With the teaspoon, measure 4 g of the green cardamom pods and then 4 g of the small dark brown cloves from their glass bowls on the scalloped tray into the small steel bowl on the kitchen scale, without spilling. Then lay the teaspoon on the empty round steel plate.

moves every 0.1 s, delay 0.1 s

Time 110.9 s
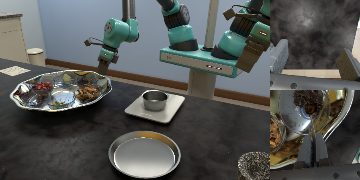C524 R464586489463593494504508600008 L577548399476596517557500582093

R499499508506495510500
R500498506502499511500
R501498503500500511500
R503498499499500511500
R506498496499500512500
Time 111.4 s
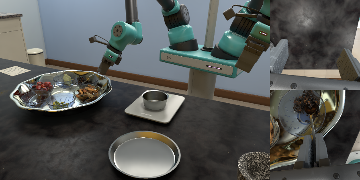C524 R464585492447584499497500600008 L577548399476596517557500582093

R507498494500500514500
R508498494500500516500
R507496493499500517500
R506494494499500516500
R505488494500500512500
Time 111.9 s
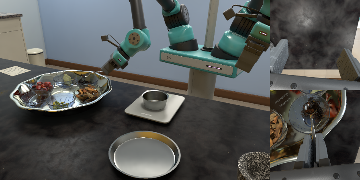C524 R468583489425566498497500600008 L577548399476596517557500582093

R505483494500500508500
R510483491500499505500
R518487488500498504500
R528493485500496502500
R535498482500495501500
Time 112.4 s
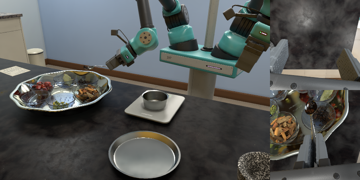C524 R474576484418556496495500600008 L577548399476596517557500582093

R539501480500494501500
R539502480500494501500
R538501481500495500500
R539501480500495500500
R539501480499494500500
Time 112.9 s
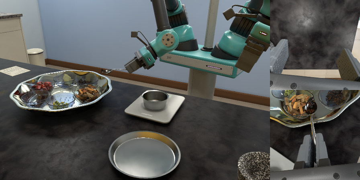C524 R493576474418556488486499599008 L577548399476596517557500582093

R539502480499494500500
R538501481500494500500
R539501480500494501500
R539501480500494501500
R537501481500494500500
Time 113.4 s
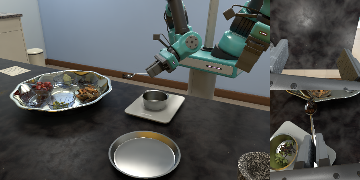C524 R516577462419555478474500597008 L577548399476596517557500582093

R537501481500494500500
R538501480500494501500
R538501480500494501500
R536501481499495500500
R528501485499496500500
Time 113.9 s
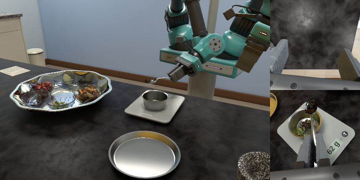C524 R537577451421554469464500593008 L577548399476596517557500582093

R518501490500497500500
R509500495
R503500499500499500500
hold
hold
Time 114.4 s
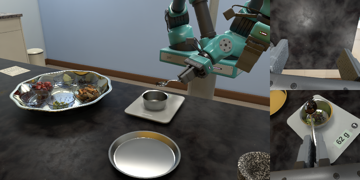C524 R544578448423554466460500592008 L577548399476596517557500582093

hold
hold
hold
R500500500501500498500
R500500499503500495500
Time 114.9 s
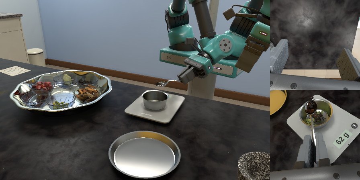C524 R543578448423554466460500592008 L577548399476596517557500582093

R499500499505501489500
R498500499507501483500
R495498499509500479500
R494496498511500477500
R492492497511500476500
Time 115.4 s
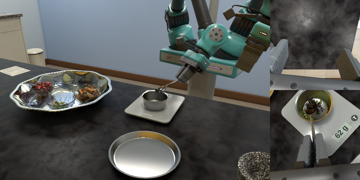C524 R542578447441577475460499592008 L577548399476596517557500582093

R490490496510500477500
R488489495510501477500
R488490495511501478500
R486490494511500477500
R486490494510500477500
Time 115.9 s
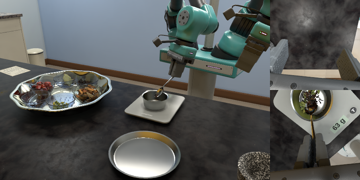C524 R536572445480598493461499592008 L577548399476596517557500582093

R485490494510500477500
R485492494510499477500
R484494493510499478500
R484495494509500480500
R488497495507500485500
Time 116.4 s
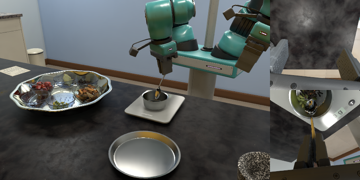C524 R529568441519598509460499592008 L577548399476596517557500582093

R492499497504500491500
R499499499501500498500
R503496502498501504500
R510493505495500513500
R515490508492500520500
